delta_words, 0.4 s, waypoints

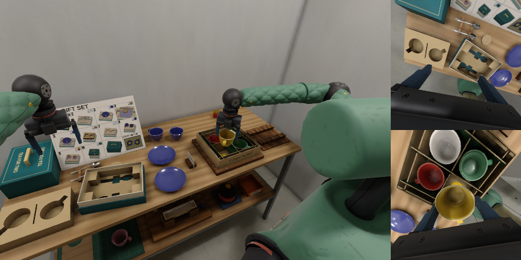R 172 600 784, 0 100 1, 95 0 -32, 83. L -462 459 525, 0 100 0, 85 0 52, 110. Base. Camera 755, 1 59 81, 100 -2 0

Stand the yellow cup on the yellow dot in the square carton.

R left 1 down 9 near 4 tipaway 0 close 10 L away 1 tipaway 0 B500500500
